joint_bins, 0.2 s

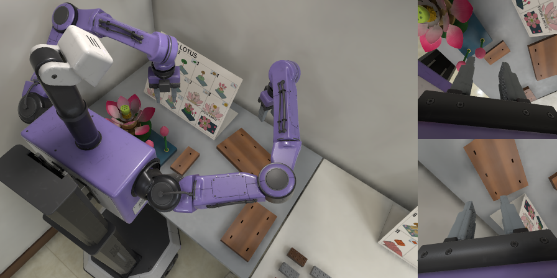R joints 121 60 72 90 -32 -124 16, 520 -351 258, 0 0 -100, -83 56 0, 42. L joints 122 15 95 101 -17 -118 -13, 337 -40 319, 0 0 -100, 61 -79 0, 42. Torso joints 646. Base. Camera -150 -451 1085, 48 23 -85, 53 -85 7

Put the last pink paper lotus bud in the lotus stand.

128 128 128 128 128 128 128 115 123 125 140 115 139 103 89 113 127 128 128 128
